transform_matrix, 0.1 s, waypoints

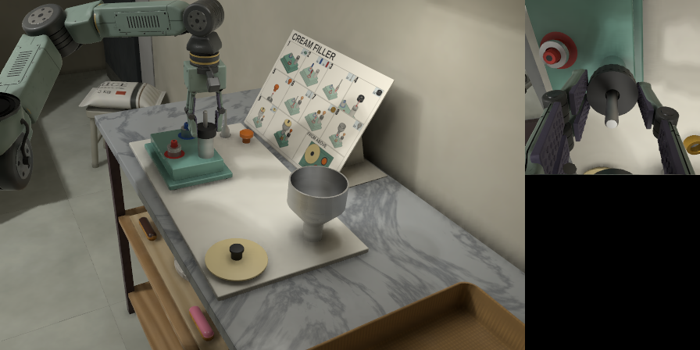R 669 -30 143, 0 0 -100, 94 -34 0, 47. Camera 79 -909 664, 56 64 -53, 77 -64 5
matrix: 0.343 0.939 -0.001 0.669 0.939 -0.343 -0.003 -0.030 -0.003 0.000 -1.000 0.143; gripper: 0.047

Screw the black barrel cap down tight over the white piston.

matrix: 0.820 0.573 -0.002 0.670 0.573 -0.820 -0.001 -0.030 -0.003 0.000 -1.000 0.143; gripper: 0.040
